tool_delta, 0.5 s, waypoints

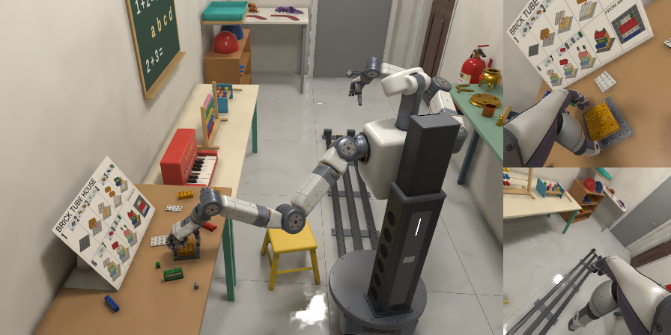R 499 841 1842, 0 100 0, -17 0 99, 96, tips 15 -12 123, 21 106 124, 4 106 125, -13 107 122, -28 104 102. L -262 1031 1038, -1 100 1, 99 1 13, 73, tips 15 -2 124, 24 -91 125, 6 -91 125, -10 -41 63, -22 -40 56. Base. Camera 1076, -1 56 83, 100 2 0

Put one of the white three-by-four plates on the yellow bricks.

R500500501 L501500483499501499499t500500500i500500500m500500500r500501503l501500503 B500500500
